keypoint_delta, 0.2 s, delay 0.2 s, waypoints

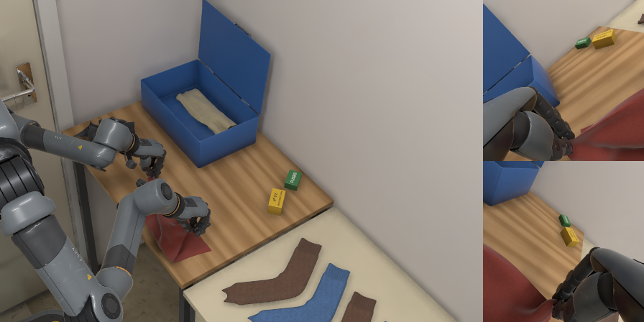R -38 1346 1106, 3 100 1, 85 -3 53, 0, tips 16 36 124, 24 50 125, 6 51 126, -13 47 121. L -159 1347 1295, 2 100 1, -80 2 -60, 0, tips 15 -40 124, 24 -52 125, 6 -50 124, -13 -47 121. Base. Camera 2242, 5 70 71, 100 -7 0

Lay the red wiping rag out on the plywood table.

R512529508496499497496500497t504531486i499481491m500490495r500500500 L511529508495500495502501499t506470486i498520491m500506497r500500500 B500500500
